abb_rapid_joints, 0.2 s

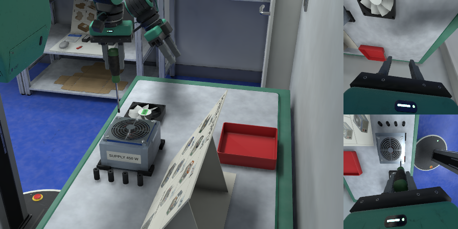R joints 141 19 -131 120 -53 56 151, 450 -78 280, 2 0 -100, -98 -19 -2, 29. L joints 92 51 -97 128 54 -76 78, 563 185 202, 57 -5 -82, 8 100 0, 50. Torso joints 680. Base. Camera 859 -1146 795, -19 84 -52, 98 22 0
T_ROB_R: MoveAbsJ [140.7,19.5,-131.2,120.3,-52.8,55.6,150.6], vmax, fine, tool0;
T_ROB_R: g_MoveTo 28.9;
T_ROB_L: MoveAbsJ [92.3,50.9,-97.1,127.8,53.6,-75.6,78.4], vmax, fine, tool0;
T_ROB_L: g_MoveTo 50.0;
Set_torso [679.8];
Set_base [0.0,0.0,0.0];

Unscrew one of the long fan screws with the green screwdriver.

T_ROB_R: MoveAbsJ [140.0,18.7,-132.0,120.5,-52.6,54.4,153.1], vmax, fine, tool0;
T_ROB_R: g_MoveTo 0.0;
Set_base [0.0,0.1,0.0];
